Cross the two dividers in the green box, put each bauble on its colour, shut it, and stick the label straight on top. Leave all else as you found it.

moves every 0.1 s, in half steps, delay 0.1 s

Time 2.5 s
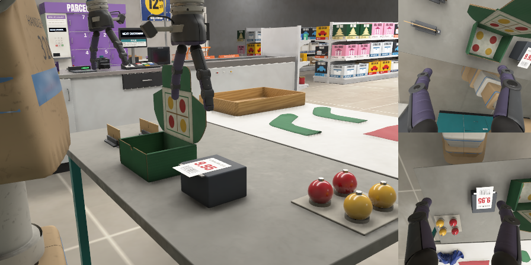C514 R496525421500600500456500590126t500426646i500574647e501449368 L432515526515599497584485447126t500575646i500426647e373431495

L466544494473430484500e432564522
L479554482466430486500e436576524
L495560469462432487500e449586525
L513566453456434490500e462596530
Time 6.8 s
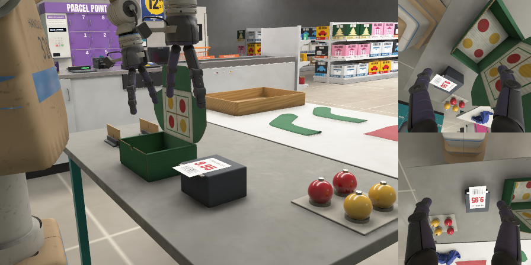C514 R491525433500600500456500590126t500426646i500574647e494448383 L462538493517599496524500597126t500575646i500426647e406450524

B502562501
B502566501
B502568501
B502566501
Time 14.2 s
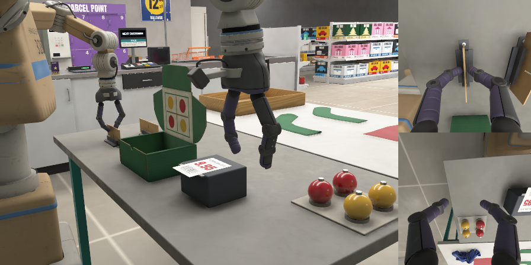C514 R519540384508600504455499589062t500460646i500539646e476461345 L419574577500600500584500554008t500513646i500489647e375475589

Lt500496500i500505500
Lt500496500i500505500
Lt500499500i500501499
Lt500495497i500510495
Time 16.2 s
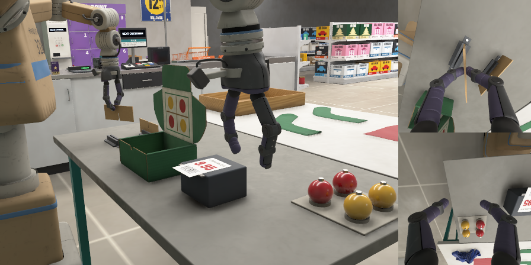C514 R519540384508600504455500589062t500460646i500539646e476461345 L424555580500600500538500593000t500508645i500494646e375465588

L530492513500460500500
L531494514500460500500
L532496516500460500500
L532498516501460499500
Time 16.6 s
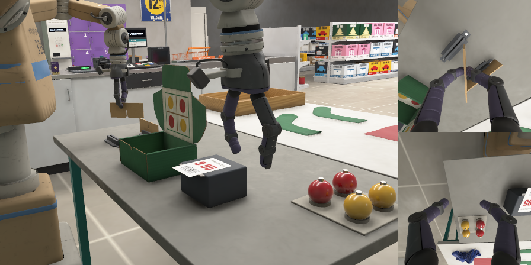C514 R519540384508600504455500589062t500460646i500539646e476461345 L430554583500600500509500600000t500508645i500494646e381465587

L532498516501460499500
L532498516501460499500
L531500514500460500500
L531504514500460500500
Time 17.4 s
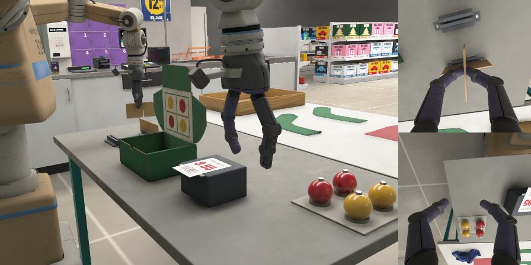C514 R519540384508600504455499589062t500460646i500539646e476461345 L444556589499600500455500589000t500508645i500494646e394469582

L513504507500480500500
L506502503501488499500
hold
L497498500
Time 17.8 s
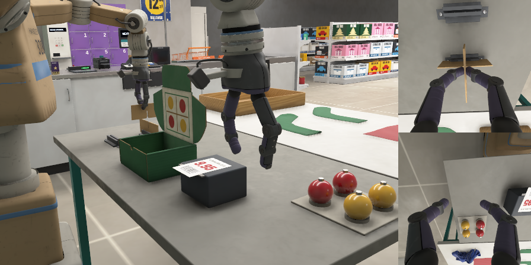C514 R519540384508600504455499589062t500460646i500539646e476461345 L446557590500600501446499584000t500508645i500494646e397470581

hold
hold
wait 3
L500510500497500497500
L500522500494500497500
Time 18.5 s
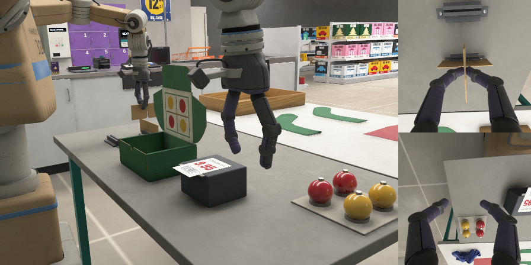C514 R519540384508600504455499589062t500460646i500539646e476461345 L447558590500600500446500584000t500508645i500494646e396470581

L500534500
L499536499
L497534500
L497528500
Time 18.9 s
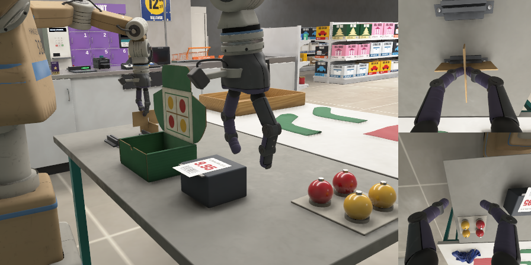C514 R519540384508600504455499589062t500460646i500539646e476461345 L447565590501600498446502584000t500508645i500494646e397475581

L497520500e510508496
L496516499
L496512499
L497510500
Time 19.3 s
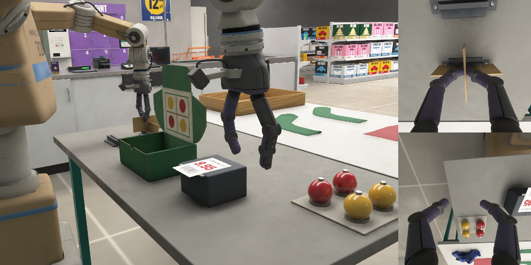C514 R519540384508600504455499589062t500460646i500539646e476462345 L447569590501600498446502584000t500508645i500494646e398476580

L497506500
hold
hold
Lt500489495i500516492
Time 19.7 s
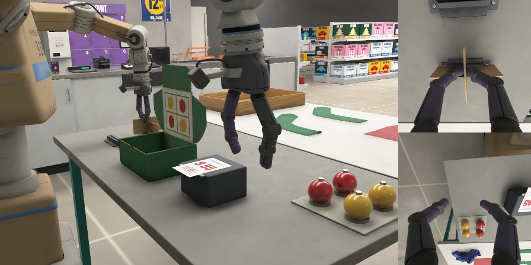C514 R519540384508600504455499589062t500460646i500539646e476462345 L447570590501600498446502584000t500508645i500494646e398477580

Lt500496499i500506498
Lt500501500i500499500
Lt500503500i500497500
Lt500505500i500495500
Lt500509500i500490500
Lt500507500
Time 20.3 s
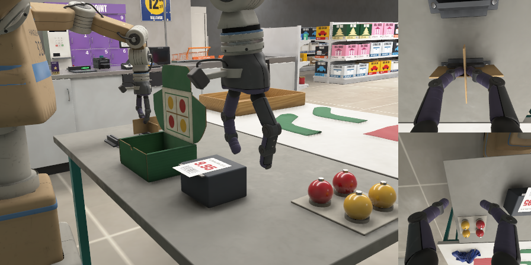C514 R519540384508600504455499589062t500460646i500539646e476462345 L447571590501600498446502584006t500513645i500490646e398477580

Lt500503500i500494500
Lt500500501
hold
hold
hold
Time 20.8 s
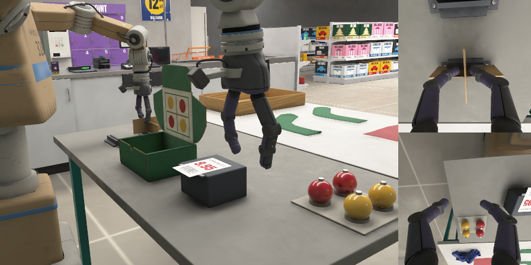C514 R519540384508600504455499589062t500460646i500539646e476462345 L447570590501600498446502584018t500517646i500483646e398477580

L497484500t500504500i500497501
L497470500
L499462501500506500500
L499468501500514500500i500498500
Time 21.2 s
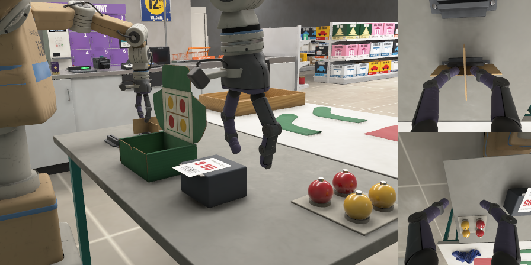C514 R519540384508600504455499589062t500460646i500539646e476462345 L447567590501600498446502584023t500521646i500481647e397475581

L497480503500524500500
L497490506501534499500
L497494506501538499500
L499496504500538500500
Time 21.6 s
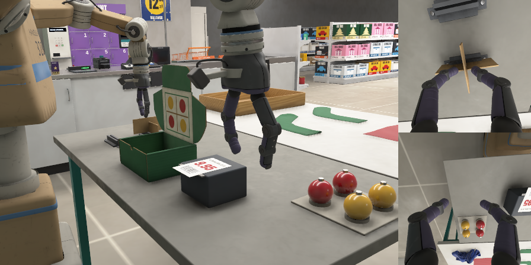C514 R519540384508600504455499589062t500460646i500539646e476462345 L447564591501600499463502593025t500521646i500480647e397472580

L499496504500538500500
L497496506500538500500
L497496506500538500500
L497496506501538499500
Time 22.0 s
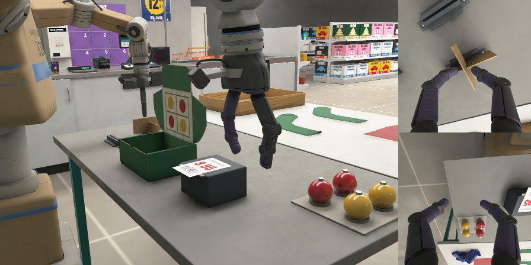C514 R519540384508600504455499589062t500460646i500539646e476462345 L447563592500600498490502599025t500521646i500479647e398471580

L499496504501538499500
L497496506500538500500
L497496506500538500500
L497498506503538500500
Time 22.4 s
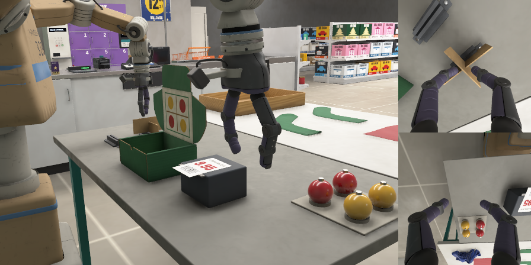C514 R519540384508600504455499589062t500460646i500539646e476462345 L447563593500600498517502599025t500521646i500479647e399470579

L497498506501538499500
L497496506500536500500e507506499
L497496506500538500500
L497498506500538500500
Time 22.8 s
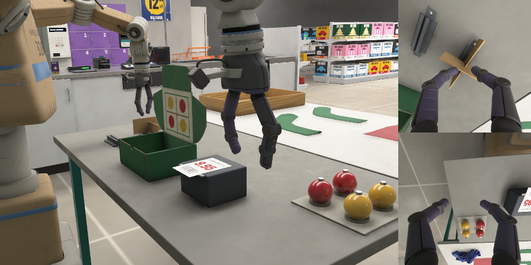C514 R519540384508600504455499589062t500460646i500539646e476461345 L447562595500600499543501590025t500521646i500479647e400470579

L497498506501538499500
L499496504501538499500e506504497
L497496506500538500500
L497498506500536500500
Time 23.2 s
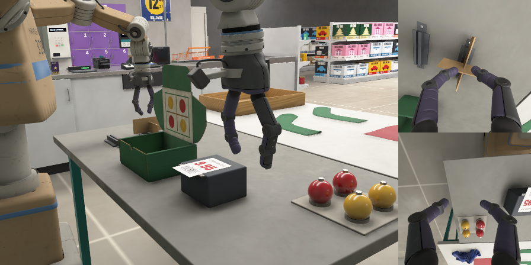C514 R519540384508600504455499589062t500460646i500539646e476461345 L447563596500600500566500575025t500521646i500479647e400470579

L499496504501534499500
L497496503501530499500e504508496
L497496503500522500500
L496498501500514500500
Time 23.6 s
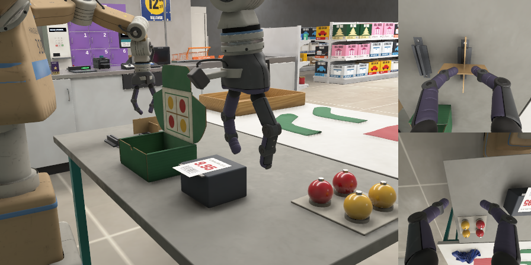C514 R519540384508600504455499589062t500460646i500539646e476461345 L448562597500600500582500558025t500521646i500479647e400471579

hold
L497498500
L497498500500500500500
hold
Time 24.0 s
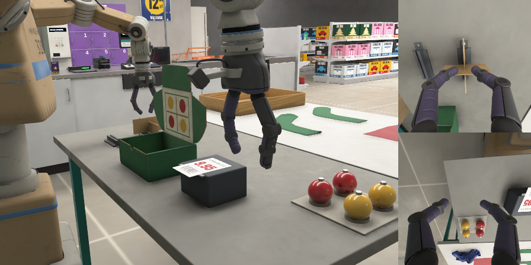C514 R519540384508600504455499589062t500460646i500539646e476461345 L448562597500600500584500554025t500521646i500479647e400470579

hold
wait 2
L496512499
L494528497
L494540497
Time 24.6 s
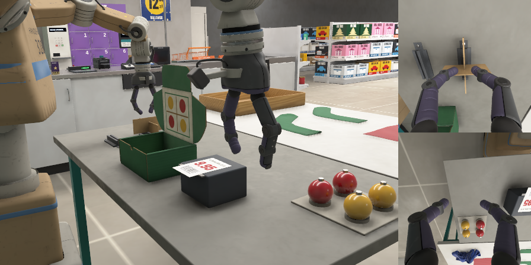C514 R519540384508600504455499589062t500460646i500539646e476461345 L447564597500600500584500554025t500521646i500479647e400472579

L496540499
L496536499
L497528500
L497516500
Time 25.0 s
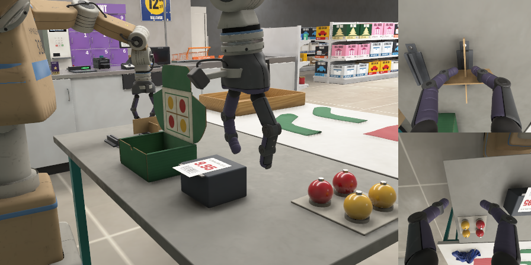C514 R519540384508600504455499589062t500460646i500539646e476461345 L447572597500600500584500554025t500521646i500479647e402477578

hold
hold
hold
Lt500494500i500505500
hold
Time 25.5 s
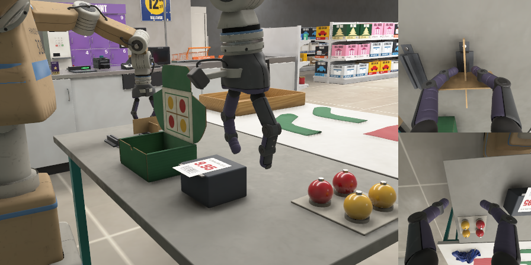C514 R519540384508600504455499589062t500460646i500539646e476461345 L447574597500600500584500554024t500520646i500480647e402478578

Lt500494500i500505500
Lt500494500i500506500
Lt500494500i500505500
Lt500494500i500506500
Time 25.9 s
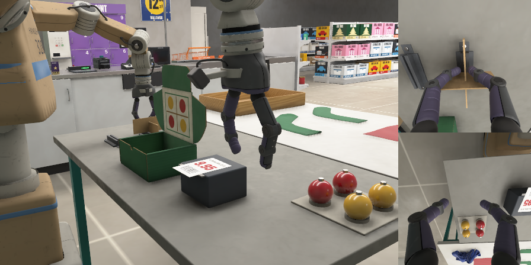C514 R519540384508600504455499589062t500460646i500539646e476461345 L447574597500600500584500554009t500512646i500487647e402478578

Lt500494500i500506500
Lt500495500i500506500
Li500506500
Lt500494497i500509496
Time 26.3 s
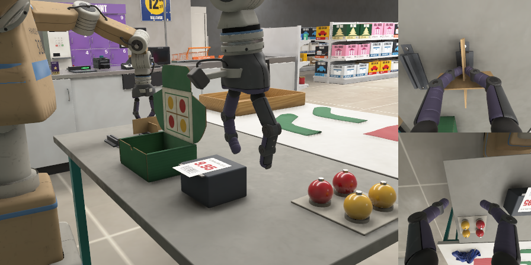C514 R519540384508600504455499589062t500460646i500539646e476461345 L447574597500600500584500554000t500507647i500491648e402478578

Lt500488493i500517490
Lt500483490i500524485
Lt500484491
L496492499i500524487
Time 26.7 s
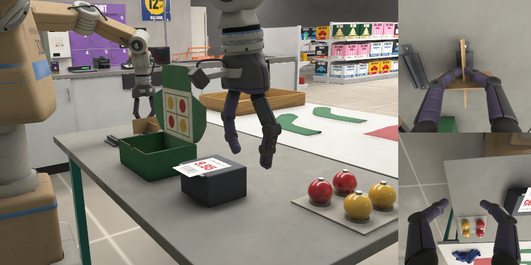C514 R519540384508600504455499589062t500460646i500539646e476461345 L447574597500600500584500554000t500506645i500492646e402478578

L496482499t500485492
L497472500
L499466499
L499454499
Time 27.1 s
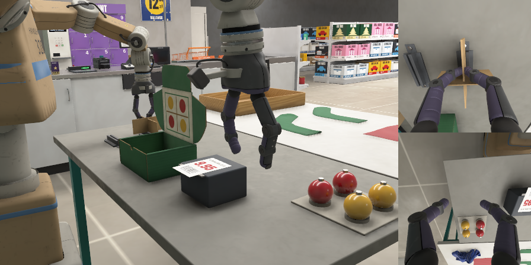C514 R519540384508600504455499589062t500460646i500539646e476461345 L447569597500600500584500554000t500506645i500492646e401475579

L496440499
L490432490
L480438474
L465456450
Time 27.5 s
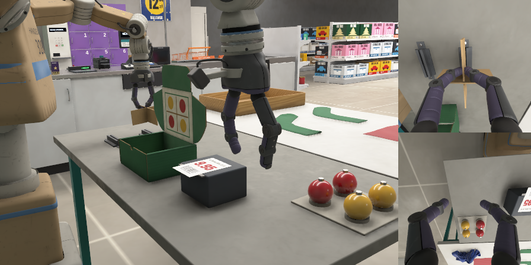C514 R519540384507600504455499589062t500460646i500539646e476461345 L446557595501600500584499554000t500506645i500492646e396467580

L448474428
L438486412
L438488406
L450492406e482486504
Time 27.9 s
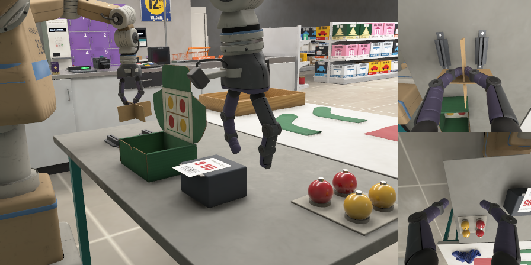C514 R519540384508600504455499589062t500460646i500539646e476461345 L434553576501600501584499554000t500506645i500492646e385464585

L465494405e507484493
L485494402
L506496401
L526498401
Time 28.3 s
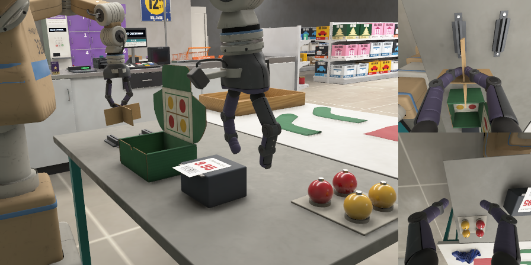C514 R519540384508600504455500589062t500460646i500539646e476461345 L432552559501600501584499554000t500506645i500492646e389462583

L544498405
L554498407
L560500404e588498433
L560500404e584500425
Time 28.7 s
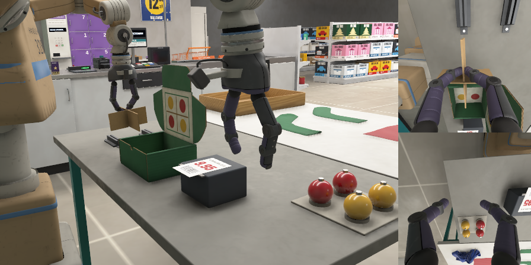C514 R519540384508600504455500589062t500460646i500539646e476461345 L443553539500600500584500554000t500506645i500492646e406461572

L561500406e577502421
L558498414
L550500428
L546500438
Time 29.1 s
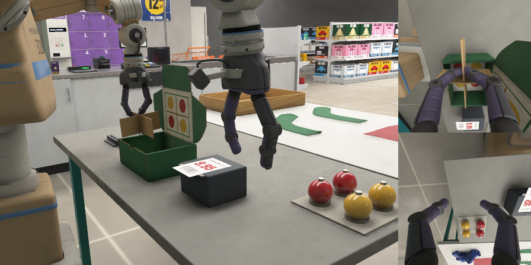C514 R519540383508600504455499589062t500460646i500539646e476461345 L455553521500600500584500554000t500506645i500492646e420462556

L544500445
L540498452
L528498463
L516498479
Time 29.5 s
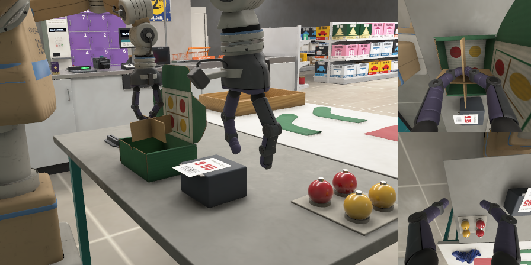C514 R519540383508600504455499589062t500460646i500539646e476461345 L464553511500600500584500554000t500506645i500492646e427463545

hold
hold
hold
hold
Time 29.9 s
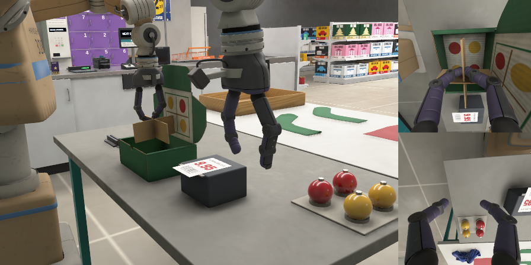C514 R519540384508600504455499589062t500460646i500539646e476461345 L464553510500600500584500554000t500506645i500492646e427463544

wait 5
L496498501
hold
hold
hold
L500504503497500506500
L501512504493500510500
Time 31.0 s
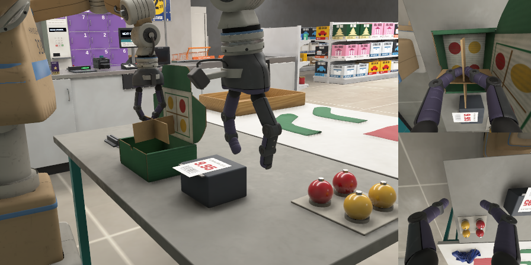C514 R519540384508600504455499589062t500460646i500539646e476461345 L464554510500600500584500554000t500506645i500492646e427464544

L501534504494500508500
L500554503
L499564501
L497566500500502500500
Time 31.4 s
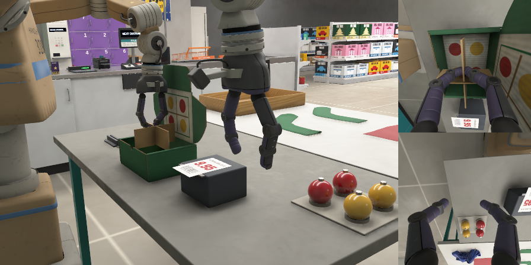C514 R519540384508600504455499589062t500460646i500539646e476461345 L465564511495600497584506554000t500506645i500492646e429471542

L496556501
L496544501
L497528500
L497518500
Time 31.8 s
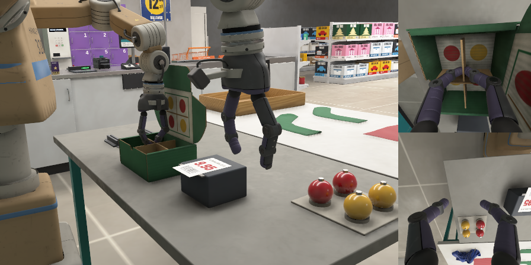C514 R519540384508600504455499589062t500460646i500539646e476461345 L465573511494600497584507553000t500506645i500492646e430478540

hold
hold
hold
Lt500487494i500521489
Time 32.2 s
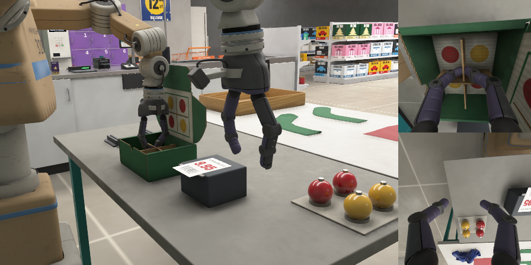C514 R519540384508600504455499589062t500460646i500539646e476461345 L465575511494600497584506553000t500506645i500492646e430479540

Lt500495498i500509496
Lt500501500i500499500
Lt500503500i500497500
Lt500504500i500496500
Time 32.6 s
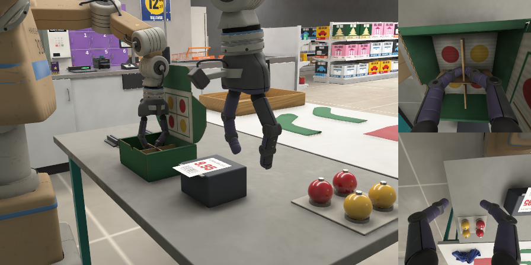C514 R519540384508600504455499589062t500460646i500539646e476461345 L465575511494600497584506553000t500507646i500490647e430479540

Lt500510500i500491500
Lt500509500i500493500
Li500496500
Lt500502500
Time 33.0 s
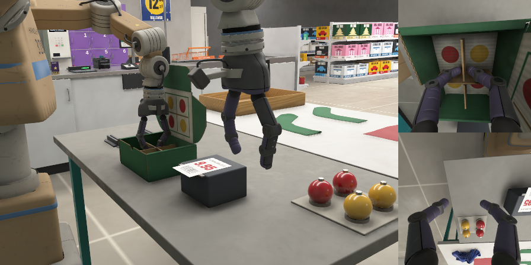C514 R519540384508600504455499589062t500460646i500539646e476461345 L465575511494600497584506553017t500516646i500483647e430479540

hold
hold
hold
hold
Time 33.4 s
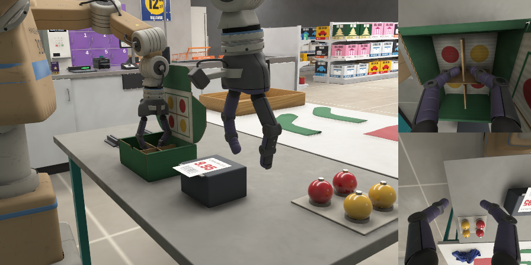C514 R519540384508600504455499589062t500460646i500539646e476461345 L465575511494600497584506553018t500517646i500483647e430479540

hold
hold
L497480500
L497460500
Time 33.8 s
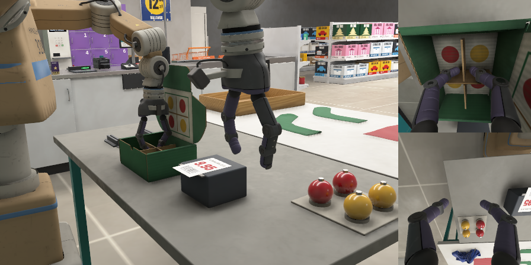C514 R519540384508600504455499589062t500460646i500539646e476461345 L465575511494600497584506553018t500517646i500483647e430478541

L497434503
L494418506500498500500
L486416517499492499500e484444524
L474428531499484496500e473450547
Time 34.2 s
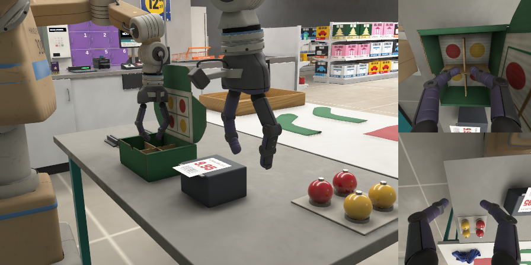C514 R519540384507600504455499589062t500460646i500539646e476461345 L465561511495600497584506554018t500517646i500483647e428468544

L459444552497474494500
L449458568497466494500e447468580
L443466576497462492500e433466586
L440468576497462492500e427474580
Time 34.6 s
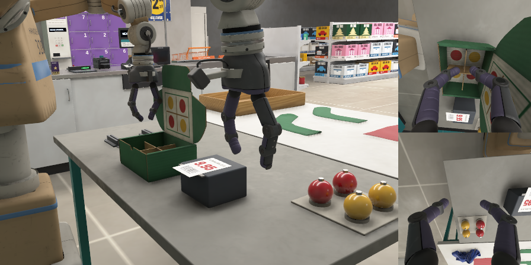C514 R519540384507600504455499589062t500460646i500539646e476461345 L457551522501600495572503570018t500517646i500483647e416460561

L440468576497462492500e420486579
L440468576497462494500e416490572
L442468577499460493500e412488562
L443468573497462492500
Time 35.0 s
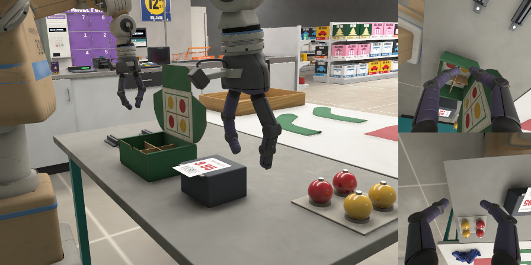C514 R519540384507600505455499589062t500460646i500539646e476461345 L445544538509599494550501586018t500517646i500483647e398457577

L444470569497464492500
L452474562497470494500e418494534
L464480546500478497500e441488519
L477486531500484497500e463490508
